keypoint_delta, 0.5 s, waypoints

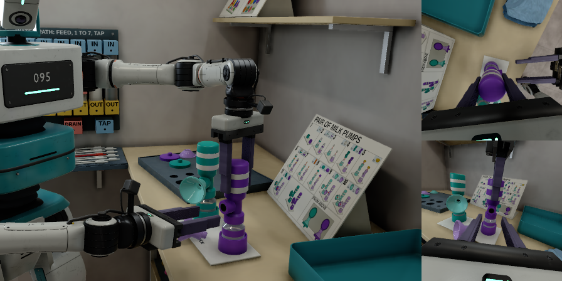R 0 410 925, 72 13 68, 68 0 -73, 56. L 71 356 992, 1 100 -1, -71 0 -71, 60. Base. Camera 529, 1 25 97, 100 -3 0

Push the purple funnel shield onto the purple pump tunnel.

R509501506499500501499500501 L500511499500497504481503485 B500500500
